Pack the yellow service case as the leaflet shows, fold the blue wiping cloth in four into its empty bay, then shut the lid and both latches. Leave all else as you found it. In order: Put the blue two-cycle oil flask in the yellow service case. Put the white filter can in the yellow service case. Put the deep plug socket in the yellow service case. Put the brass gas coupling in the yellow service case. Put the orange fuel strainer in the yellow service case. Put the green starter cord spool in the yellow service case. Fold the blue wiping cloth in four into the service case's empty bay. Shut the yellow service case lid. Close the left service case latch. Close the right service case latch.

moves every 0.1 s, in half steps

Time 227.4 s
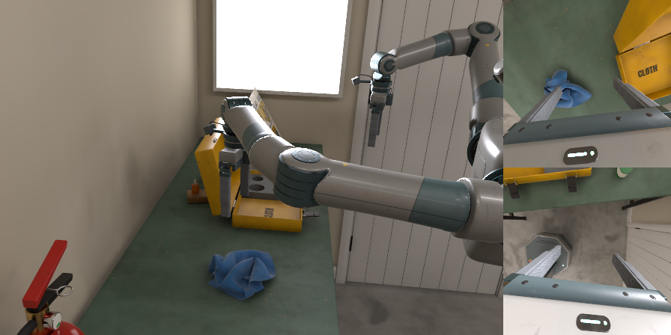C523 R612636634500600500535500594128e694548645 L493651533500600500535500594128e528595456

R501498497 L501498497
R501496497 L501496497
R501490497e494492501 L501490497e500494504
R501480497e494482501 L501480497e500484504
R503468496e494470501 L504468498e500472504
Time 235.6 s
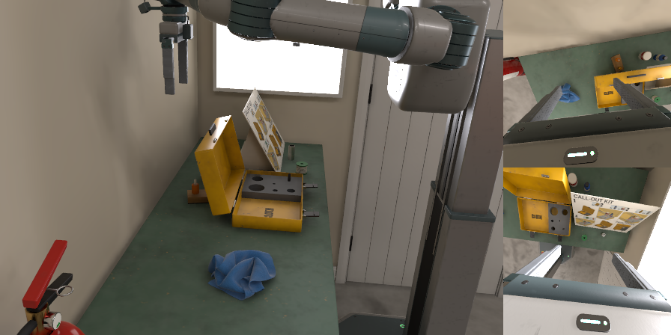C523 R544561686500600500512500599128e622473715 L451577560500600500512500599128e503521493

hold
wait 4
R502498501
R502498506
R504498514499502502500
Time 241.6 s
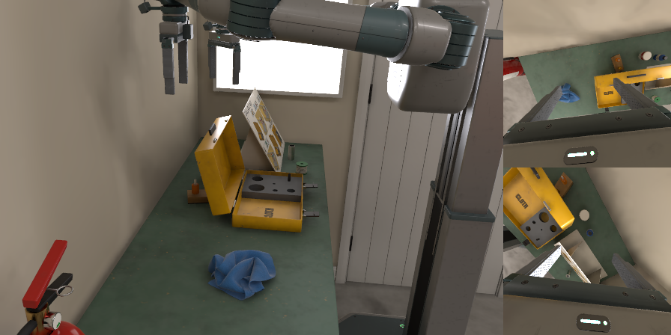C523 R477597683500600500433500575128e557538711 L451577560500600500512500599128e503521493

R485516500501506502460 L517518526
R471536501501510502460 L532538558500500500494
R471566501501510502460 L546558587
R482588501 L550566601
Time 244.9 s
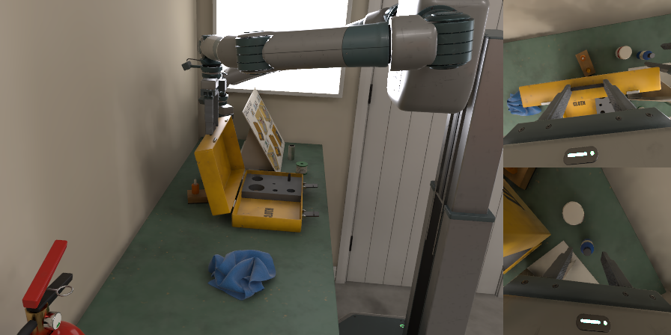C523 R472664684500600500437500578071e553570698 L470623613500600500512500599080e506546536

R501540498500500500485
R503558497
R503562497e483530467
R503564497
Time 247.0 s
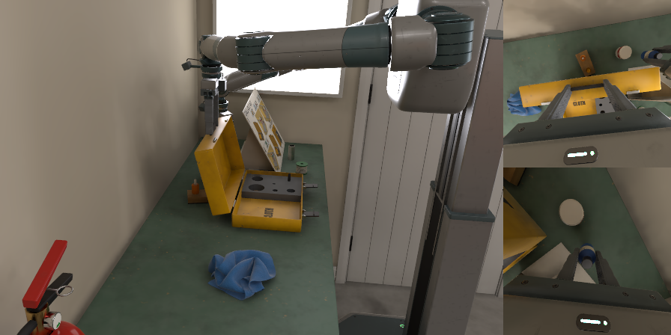C523 R472668683499600501437499578039e552572697 L470623613500600500512500599080e506547536

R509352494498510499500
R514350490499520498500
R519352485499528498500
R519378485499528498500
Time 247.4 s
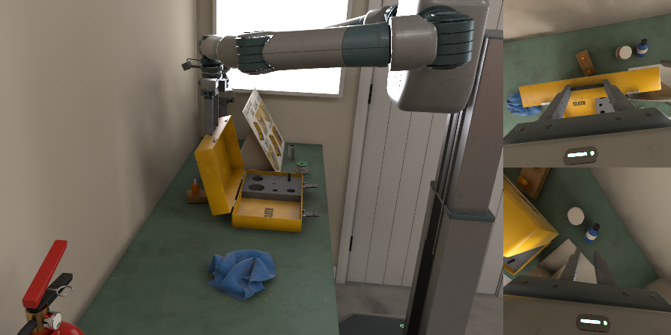C523 R473644682499600500444499583033e555560704 L470623613500600500512500599080e506547536

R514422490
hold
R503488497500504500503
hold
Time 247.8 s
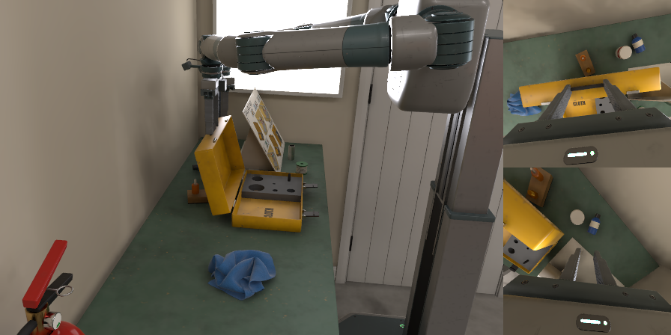C523 R475635681500600500451500587035e556557707 L470623613500600500512500599080e506547536

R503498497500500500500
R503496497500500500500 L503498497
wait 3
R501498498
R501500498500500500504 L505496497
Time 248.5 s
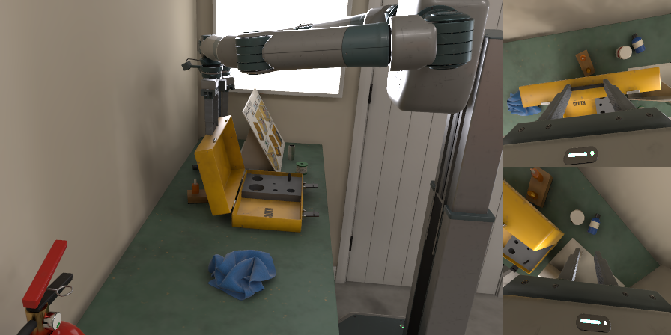C523 R475635681500600500451500587037e556556707 L470623613500600500512500599080e506547536

R488526495501504502500 L524490496501500502500
R473560493499508502506 L548482493
R458592489499512504500 L568476490501500502500
R447608489498514507505 L578476490501500502500
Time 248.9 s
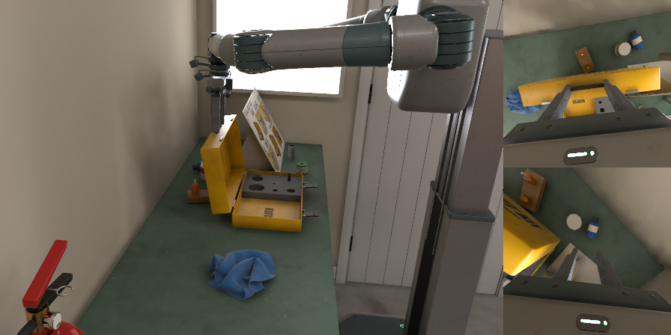C523 R470645680499600499455500589051e553560703 L477621613498600500511500599080e505545532

R445616488498516507500 L561482490
R443618488498516507505 L540488494
R445616488498516507500
R449610489500516508500
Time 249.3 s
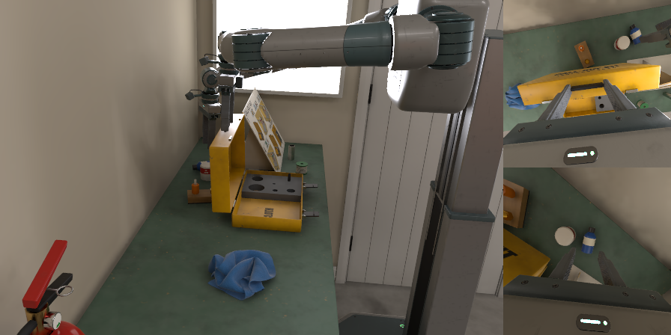C523 R461664679496600497463501593056e546571691 L483619612497600500511500599080e504544529

R463580491
hold
R493514498
R501502498
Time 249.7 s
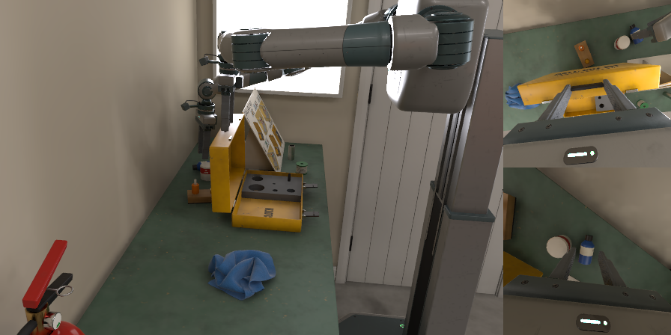C523 R457672678494600498467500594056e542576683 L483619612497600500511500599080e504544529

hold
hold
R503520497
R504540499
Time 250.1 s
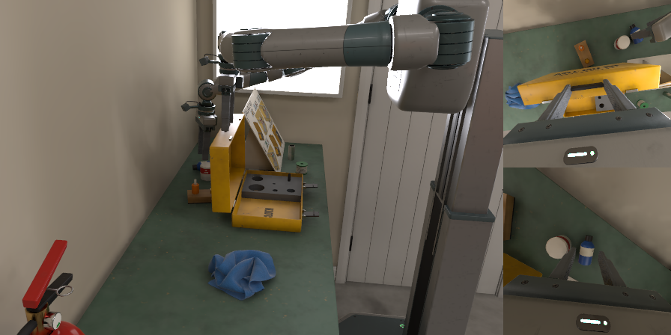C523 R457674678493600498467499594056e542576682 L483619612497600500511500599080e504544529

R506556498
R504556499
R505554497
R505550497
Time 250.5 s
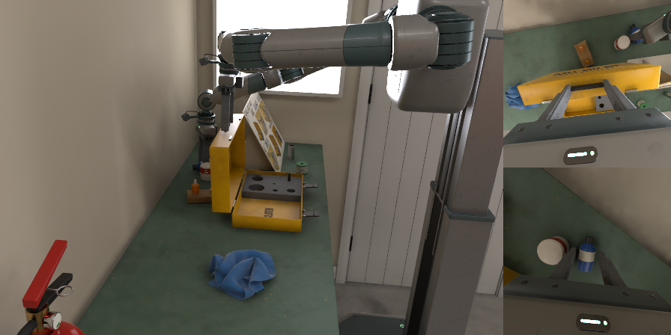C523 R457683678494600498467500594056e540581675 L483619612497600500511500599080e504544529

R503534497
hold
hold
R506498498500500500477
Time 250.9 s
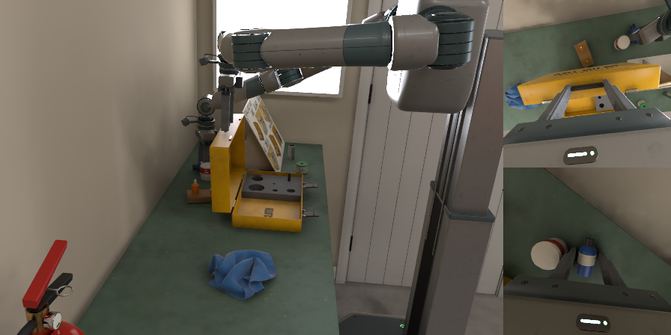C523 R456687678494600498467500594055e538583669 L483619612497600500511500599080e504544529

R508496498
hold
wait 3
R507494496500500500490
R505490497
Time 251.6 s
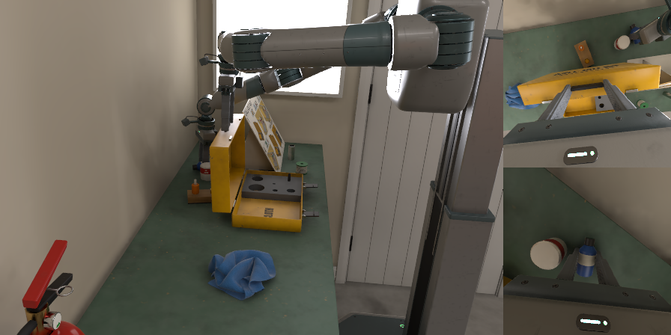C523 R457687678494600498467500594039e538583669 L483619612497600500511500599080e504544529

R507466496
R510434497e516468560
R511396501501502502500e526448590
R513370503
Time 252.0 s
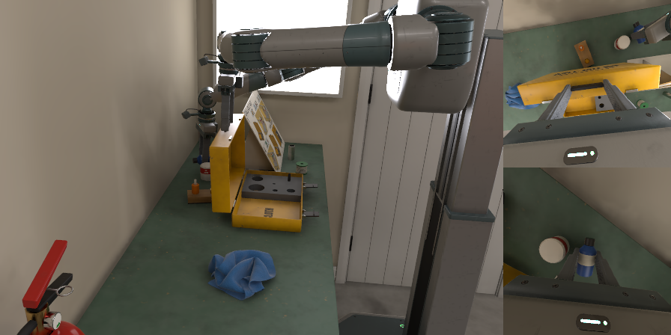C523 R457678679493600499467499594039e541579678 L483619612498600500511500599080e504544529

R514354505498504501500
R514346505
R512344507498504499500
R510344506e504426545
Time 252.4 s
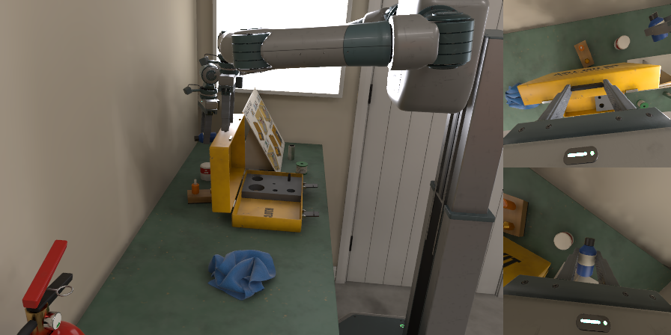C523 R459654680493600498469500595039e546568692 L483619612497600500511500599080e504544529

R508344506499504498500
R510346506
R516346504500504500500
R525350500500504500500
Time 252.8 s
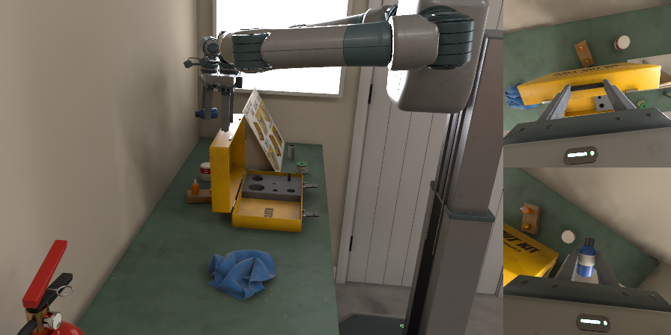C523 R460630681493600498471500596039e548557699 L483619612498600500511500599080e504544529

R547362491500510500500
R573380478499518498500e539452545 L499498498
R602414464499530498500e554464554 L480502501499500498500
R623448455499536498500 L455510504
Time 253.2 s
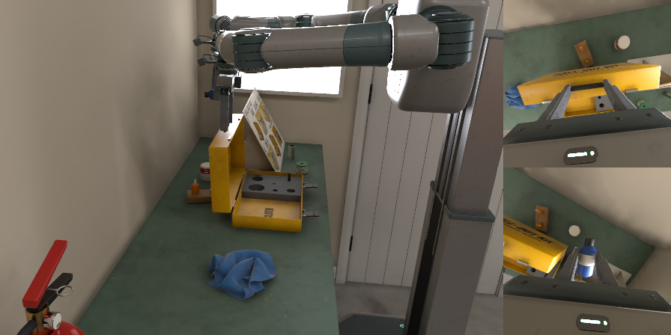C523 R471612678492600499481499598039e555548708 L481620612499600500512500599080e504544529

R637478447499540498500 L436516507499500498500
R640496444498540499500 L431520506499500498500
R642504442498540499500 L450516505
R641510440497540497500 L473508501
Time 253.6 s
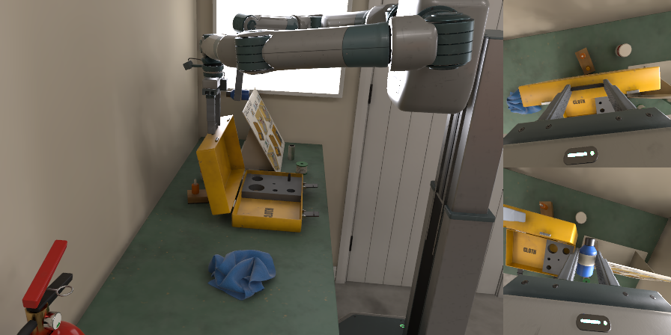C523 R493611669491600501503499600039e567548716 L472623613502600500512500599080e506546535

R639514432497540497500
R633522425499542498500e533514516
R618538413499548498500e511526501
R600552403499556498500e486538485 L501498498
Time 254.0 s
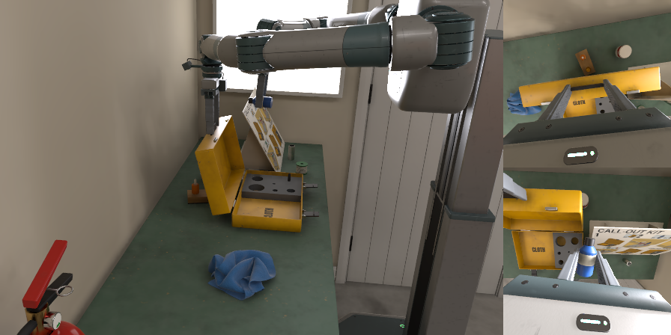C523 R513615658492600503527499596039e574550720 L471623613501600500512500599080e506546536

R574570391498562499500e460556465
R553580387498564499500
R533586384498564499500
R522590382500564500500
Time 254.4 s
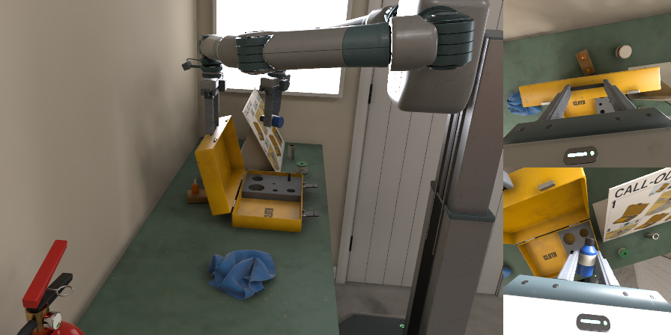C523 R521628640494600504559500581039e566560713 L471623613501600500512500599080e506547536

R516590382500564500500
R514592382500564500500
R514592382498562501500
R514592382499562502500e459596399
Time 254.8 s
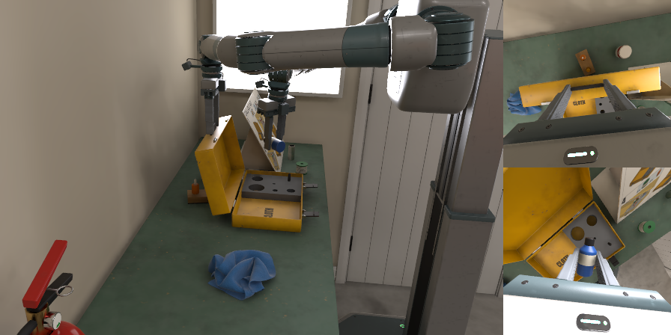C523 R523643622497600506583499556039e556576698 L471623613501600500512500599080e506546536

R514592382501562502500e466594395
R514592382501562502500e473592391
R513594387501560502500
R511598396499556502500
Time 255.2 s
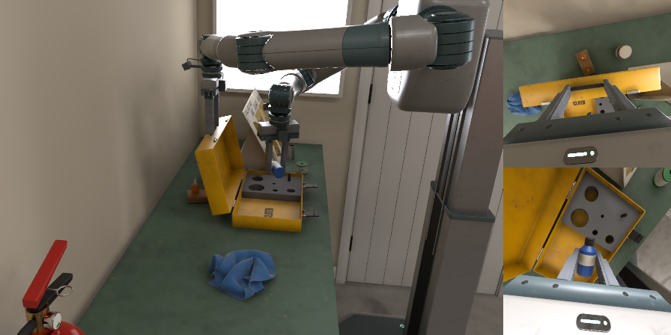C523 R524659604499600508597499524039e551591681 L471623613501600500512500599080e506546536

R507602411499540502500
R506604428
R502600444e509548442
R501592456e508536452
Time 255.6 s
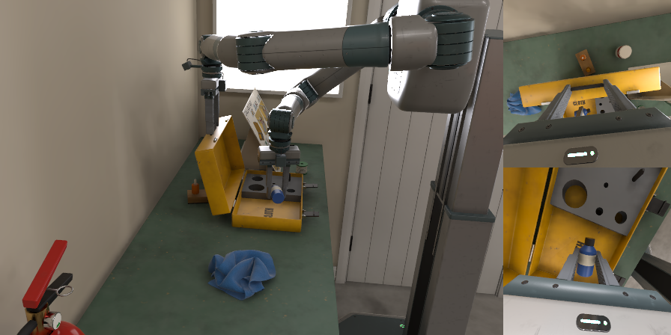C523 R525676592499600508599500511039e553603668 L471623613501600500512500599080e506546536

R499574473
R500554485
R501530496
R501514498
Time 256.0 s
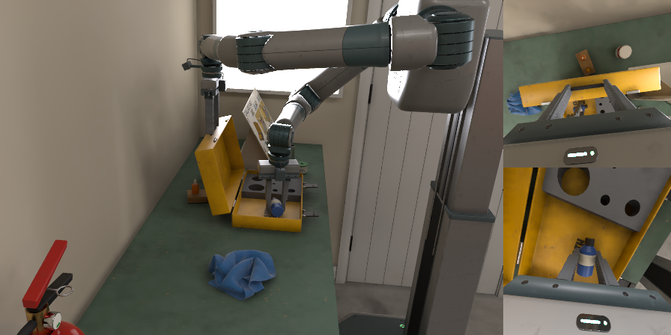C523 R525685590499600507599500511039e554607664 L471623613501600500512500599080e506546536

R502502499500500500500
hold
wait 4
R500498500 L505496497
hold
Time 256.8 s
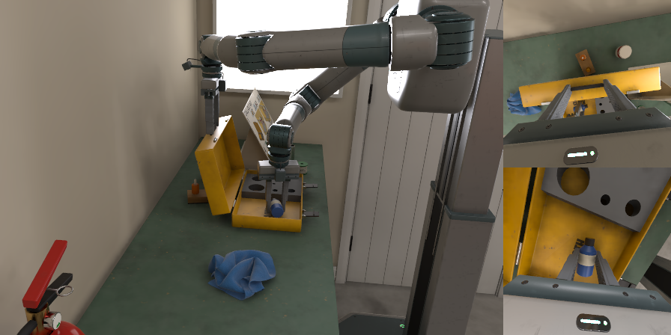C523 R525685590499600507599500511039e554607664 L471623613501600500512500599080e506546536

hold
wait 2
R499500498
R499502498500500500510 L503496497
hold
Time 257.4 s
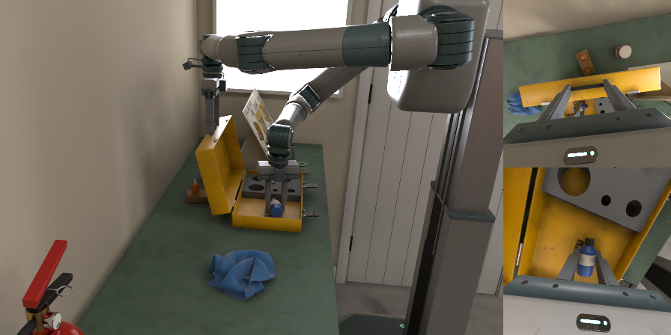C523 R524685590499600507599500511048e554607664 L471623613500600500512500599080e506546536

R501500498500500500507
R501498498498500501500
R501496498492500500500
R503496497470500498500
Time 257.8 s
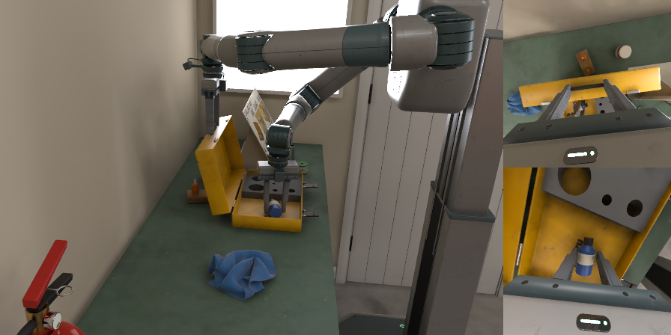C523 R524685590499600506599500511047e555607664 L471623613500600500512500599080e506546536

R505496497447500494500
R505496497427500490500e576492612
R503492495417500491500 L503496497
R500490494413500492500
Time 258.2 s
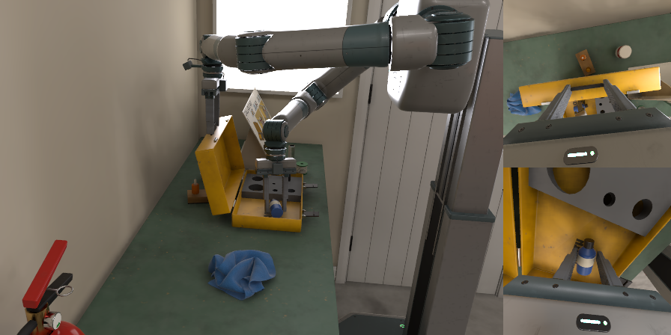C523 R525685589504596473599499512047e565606679 L471623613500600500512500599080e506546536

R500490494413500492500
R498490494413502492500
R495490497417504493486
R494492500439504496500
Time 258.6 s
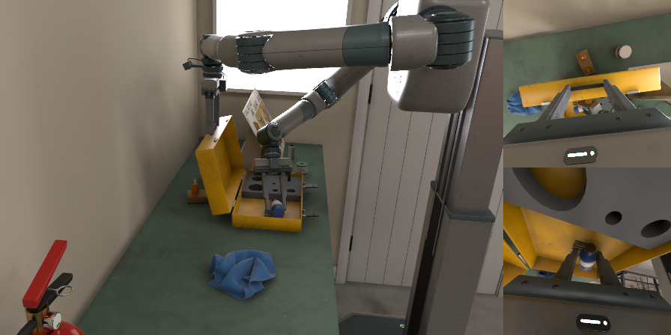C523 R525684589510573432599499513039e578608689 L471623613500600500512500599080e506546536

hold
hold
R501498496496500501491
hold
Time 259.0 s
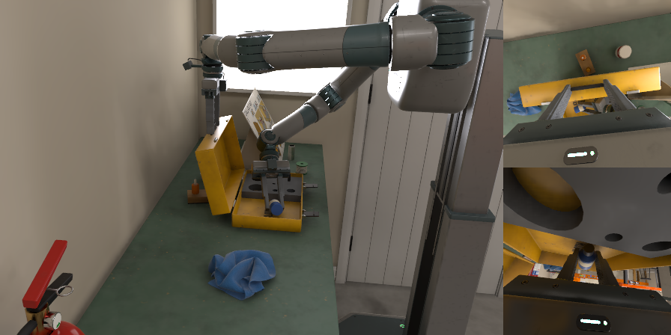C523 R525683589509562422599500511039e582611689 L471623613500600500512500599080e506546536

hold
hold
R502474501505498505500
R500448508513494509500
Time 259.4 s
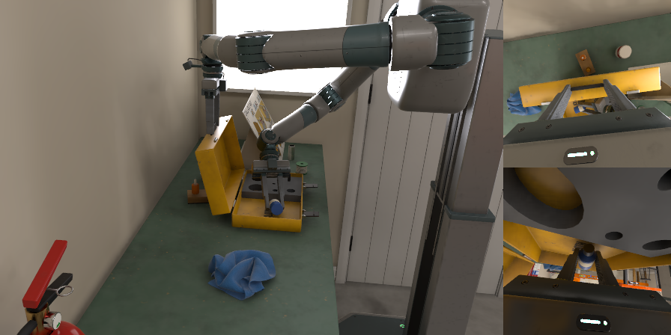C523 R525682589509562422599501512038e582610689 L471623613500600500512500599080e506546536

R495424526531484523500
R493416543549472535500
R489420559560466546500
R486428570565464551500
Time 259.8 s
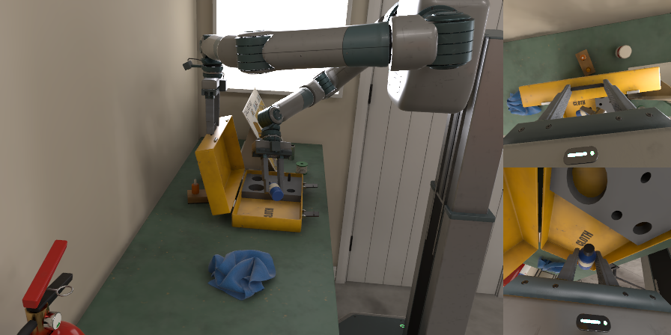C523 R523670596504581442595515528038e577600697 L471623613500600500512500599080e506546536

R482444579568464552500
R480456586568464552500
R477470593570464552500
R476478597570464552500
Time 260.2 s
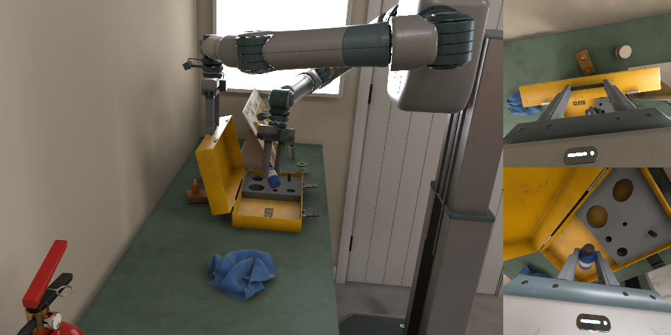C523 R520663610486596475581525554038e571591700 L471623613500600500512500599080e506546536

R475484602570464552500e485478506
R473484602570462552500e491482506
R473484602570462552500e500488508
R473482602570464554500e508496508
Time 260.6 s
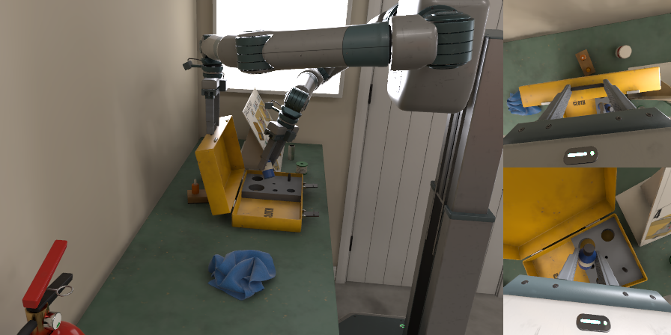C523 R515661627461592506560521577038e570587702 L471623613500600500512500599080e506546536

R474482598570464554500
R476484589567464550500
R478502572555470541500
R480524555541478530500
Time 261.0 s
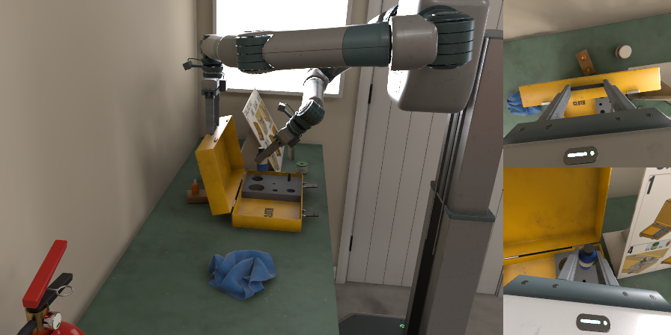C523 R511661642434571526539503592038e574589704 L471623613500600500512500599080e506546536

R482548534524488519500e511520493
R486560516e502522485
R491548505
R496528499
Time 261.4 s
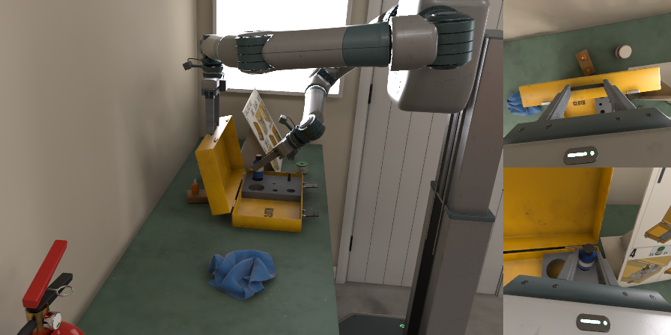C523 R508669645431567527537500593038e574592702 L471623613500600500512500599080e506546536

hold
hold
hold
hold
R501500498
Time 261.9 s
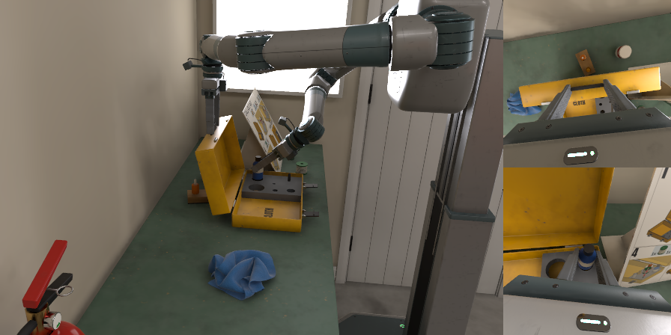C523 R508669645431567527537500593038e574592702 L471623613500600500512500599080e506546536

R501504498
R501508498
R502512499
R502512499
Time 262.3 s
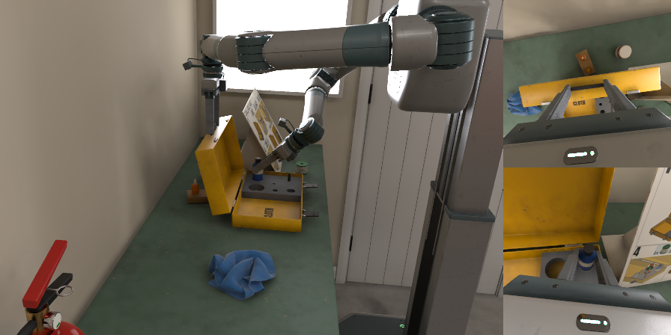C523 R508671645431567527537500593038e575593701 L471623613500600500512500599080e506546536

R504514499
R503512497
R501512498
R501512498
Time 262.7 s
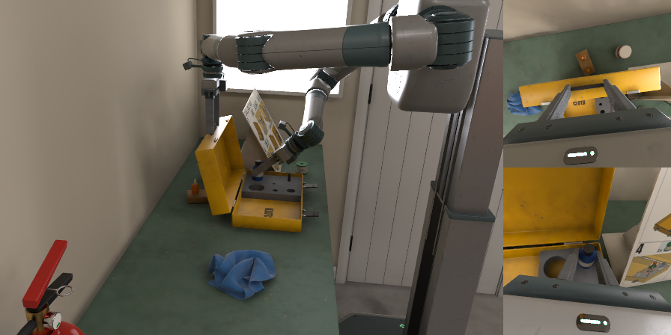C523 R508674645431567527537500593038e575594701 L471623613500600500512500599080e506546536

R501512498
R501512498
R501512498
R501512498
